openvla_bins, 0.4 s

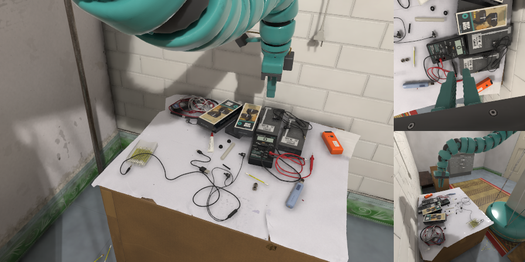R 196 -107 849, 10 69 72, 27 -71 65, 12. Camera 627, 2 -81 -59

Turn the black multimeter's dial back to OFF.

127 154 147 128 128 128 28
